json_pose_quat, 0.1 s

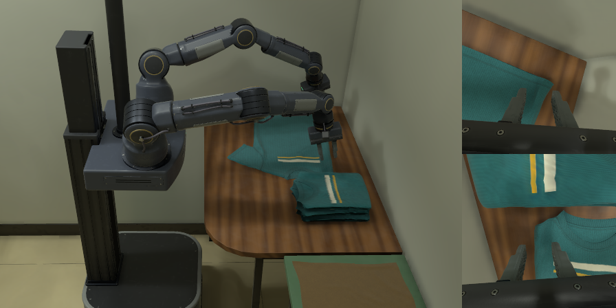R 690 -29 88, 25 1 -97, -97 0 -25, 38. L 712 374 86, 22 34 -91, 93 21 30, 38. Base. Camera 267 -1585 1163, 4 82 -57, 100 -3 3
{"right": {"position": [0.690, -0.029, 0.088], "rotation": [0.090, -0.702, 0.701, -0.086], "gripper": 0.038}, "left": {"position": [0.712, 0.374, 0.086], "rotation": [0.013, -0.595, -0.777, -0.206], "gripper": 0.038}, "base": [0.000, 0.000, 0.000]}

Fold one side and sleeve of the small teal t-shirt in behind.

{"right": {"position": [0.684, -0.029, 0.095], "rotation": [0.084, -0.703, 0.702, -0.080], "gripper": 0.043}, "left": {"position": [0.705, 0.370, 0.094], "rotation": [0.000, -0.556, -0.808, -0.194], "gripper": 0.042}}
